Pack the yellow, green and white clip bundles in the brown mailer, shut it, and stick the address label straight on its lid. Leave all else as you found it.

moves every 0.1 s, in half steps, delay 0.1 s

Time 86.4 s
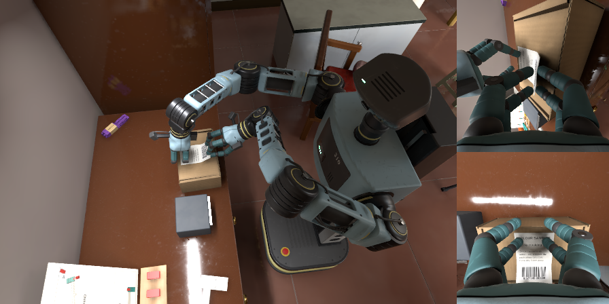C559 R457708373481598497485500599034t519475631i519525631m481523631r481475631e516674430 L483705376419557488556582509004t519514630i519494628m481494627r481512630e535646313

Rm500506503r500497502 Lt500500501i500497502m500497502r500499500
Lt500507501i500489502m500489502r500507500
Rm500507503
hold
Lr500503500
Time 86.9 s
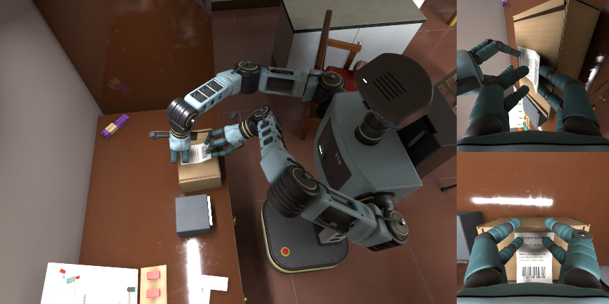C559 R457707373480598497485500599034t519475631i519525631m481524631r481475631e516674429 L485705377419557488556582509014t519516631i519486631m481486630r481516631e535646313

L497500500t500508500i500491500m500491500r500508500
Rm500508502r500496501 L494498499t500508500i500491500m500491500r500508500
L492496499
L492496499
L493496500t500502500
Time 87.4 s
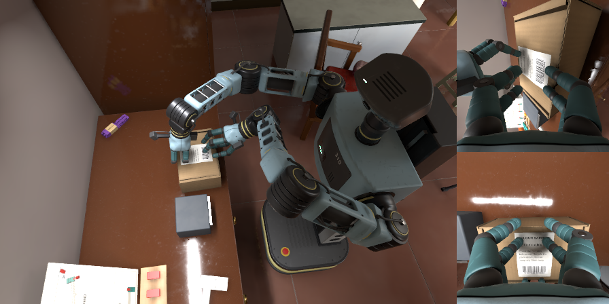C559 R457707373480598497485500599034t519475631i519525631m481524631r481476631e516674429 L484704377419557488556582509037t519526631i519473632m481473631r481526631e535646312

Rm500509501 L494496499
L497496500
Rr500495501
Rm500509502r500495502
hold
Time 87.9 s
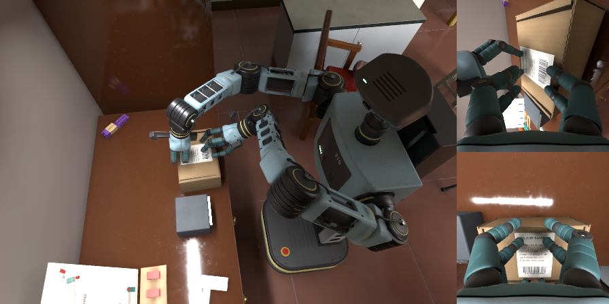C559 R457708373480598497485500599034t519475631i519525631m481525631r481476631e516674429 L483703377419557488557582509040t519528631i519472631m481472631r481528631e535646312

Rr500494502
hold
hold
Rr500493502
Rm500509503
L498502501
Rm500510503
Rr500493502
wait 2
Rr500492502 L525504504499500498500t500495500i500506500m500505500r500495500
L553512508500500497500
Rm500511502 L569530509501500492500t500495500m500505500r500495500e503500515
L566548509502498486500t500495500i500505500m500505500r500495500e500508517
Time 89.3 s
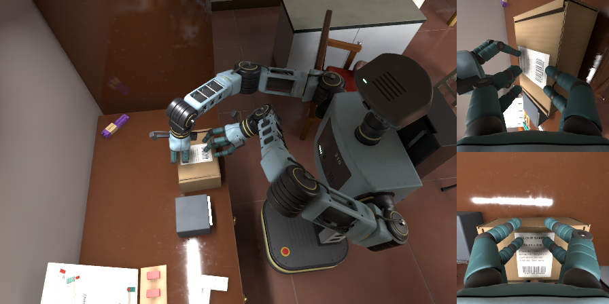C559 R457708373480598497485500599034t519475631i519525631m481524631r481476631e516674429 L485704377419557488557582509036t519526631i519474632m481473631r481526631e535646313

L549564506502498486500t500497499i500506498m500505499r500494499
Rm500512502 L532572504502498489500t500488496i500519493m500518494r500482494
R503516500501500494500r500491502 L511568502t500496499i500507498m500506498r500494498
R510516500504498485500m500512503 L496556498t500491497i500514495m500513495r500486495
R517514500504498478500 L492534499t500505502i500491503m500492503r500508503
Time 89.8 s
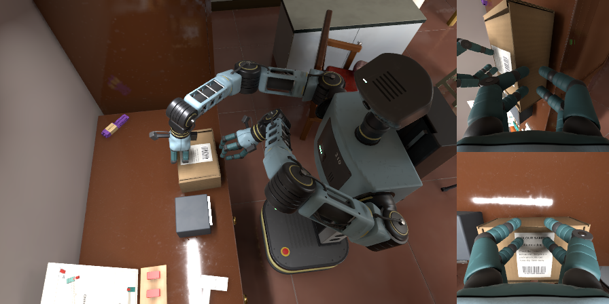C559 R457708373481598497485500599034t519475631i519525631m481524631r481476631e516674429 L497716379424564488563577510010t519515629i519489628m481487628r481512628e534650316

R526512501504498478500 L496516498t500505502m500492503
R534512502503498483500
R542512504r500495501 Li500492502
R546510506m500505501r500502500 Li500492502m500493502
R548510507m500502500r500504499e509502543 Le500500500
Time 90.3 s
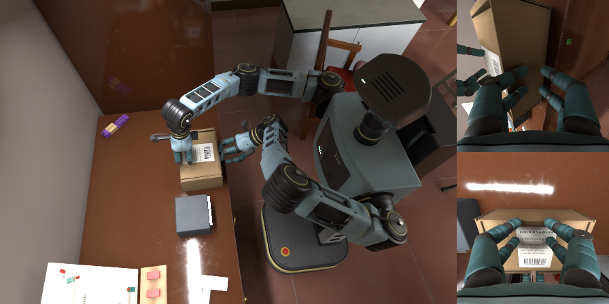C559 R462708373494600500483499599034t519475631i519525631m481532633r481468633e515674427 L496721379424564488563577510018t519520631i519485629m481484629r481519631e533652317

R548510507m500499500r500506499 Li500491503m500492503
R549508509m500497500r500505499 Li500491503
R550508508m500495500r500505499e510500537 Li500491503m500493502
R550508508m500494499r500505499e512492541 Li500491502m500494501
R549508506m500493499r500506499e513492538 Lm500495501
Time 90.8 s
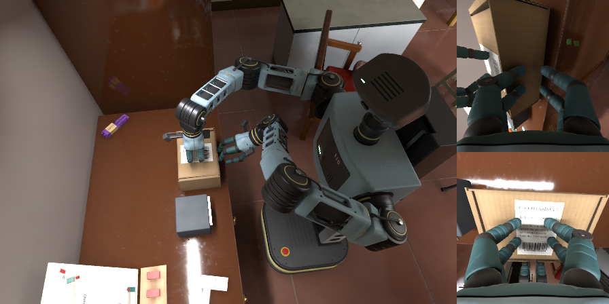C559 R471709375494600500483499599034t519475631i519525631m481533632r481472632e517674435 L496721379424564488563577510022t519520631i519481631m481480632r481520631e534652317

R546506506m500493499
R534506505r500506498
R520504503m500496500 Lm500498500
Rm500497500r500506498 Lm500499500
Rr500507499 Li500496501
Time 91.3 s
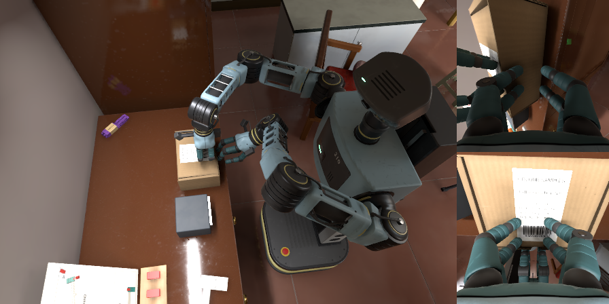C559 R479709376495600499484500599034t519475631i519525631m481525631r481473631e519673441 L496721379424564488563577510026t519520631i519478632m481477632r481520631e533651317

Rr500503500 Li500497501m500501500
Rr500498501 Lm500502500
R503506498 Lm500503499
R503512498m500500501 Li500498500
R503514498
Rr500497500 Li500498500
Rm500501501r500497501
Li500499500
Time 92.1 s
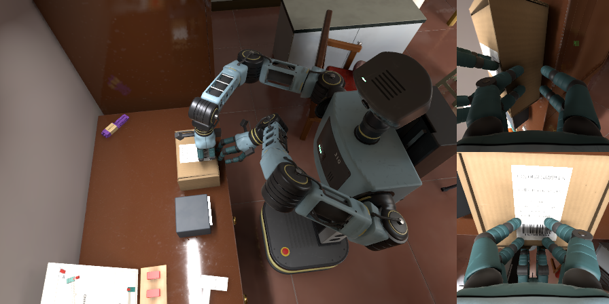C559 R479709376495600500483500599034t519475631i519525631m481523631r481477631e519673441 L496721379424564488563577510026t519520631i519478631m481480631r481520631e533651317

Rm500502501r500497501
Rr500496501
L503498498i500500501
Rm500503501 L524486495500500497500
R502510499r500495501 L545470490501500494500i500501500
R500484503500500503500 L551448465502500489500i500502499
R498456514499500506500t499500501e508474514 L547432439503498483500
R495430541495502511500m500503501r500496501e521456539 L542422418502498479500
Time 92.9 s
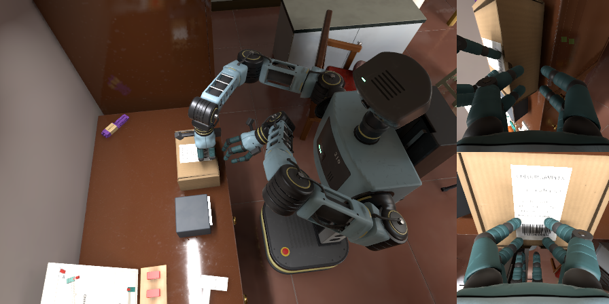C559 R479709377495600499483500599034t519475631i519525631m481525631r481474631e519673441 L502716376427567489566574511025t519520631i519479631m481480631r481520631e534649314

R498416566492502516500m500501500r500501500 L540418409504498478500
R502418590490502520500t500500499m500499500r500502500 L537420409502500476500e522464380
R503426602488500521500t501500499 L534422411504500478500
R501432606488500521500 L528432420502500479500
R501434603490500520500 L523444434500498483500
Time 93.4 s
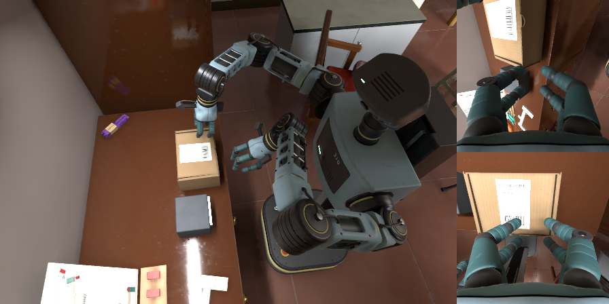C559 R478693392482598493484505599034t518475631i519525631m481526632r481474631e526666454 L510700358438578491577562513024t519520631i519480631m481480631r481520631e537641291

R500442592491502519500 L515464457
R501454576493502515500
R503470548
R502484523498500504500
L502500496502500499500
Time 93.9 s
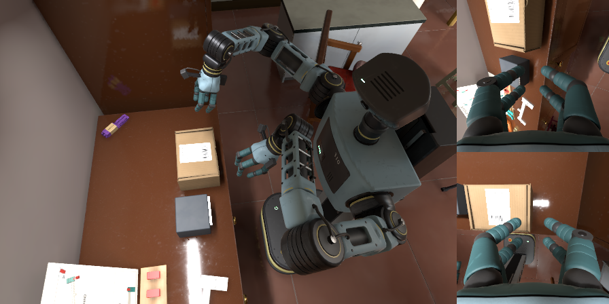C559 R478683409471595487484509598034t519475631i519525631m481525632r481474631e537666467 L512694351443582490581558513024t519520631i519480631m481480631r481520631e540640281

L502500496
hold
hold
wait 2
L505498496
hold
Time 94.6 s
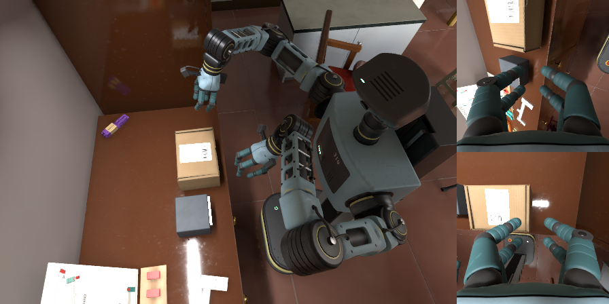C559 R478682409471595487484509598034t519475631i519525631m481525632r481474631e538666467 L512694351444582491581557513024t519520631i519480631m481480631r481520631e540640280

hold
hold
L502498499
hold
hold
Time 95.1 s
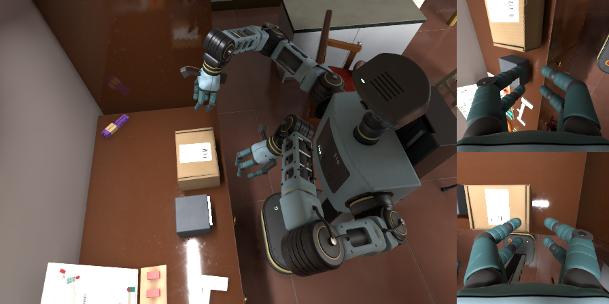C559 R478682409471595487484509598034t519475631i519525631m481525632r481474631e538666467 L512694351443582491581557513024t519520631i519480631m481480631r481520631e540640280

hold
hold
hold
hold
hold
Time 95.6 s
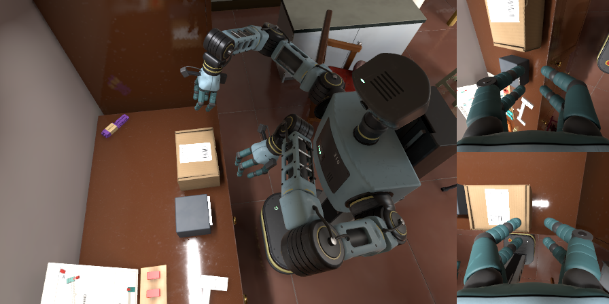C559 R478682409471595487484509598034t519475631i519525631m481525632r481474631e538666467 L512694351444582491581557513024t519520631i519480631m481480631r481520631e540640280

done
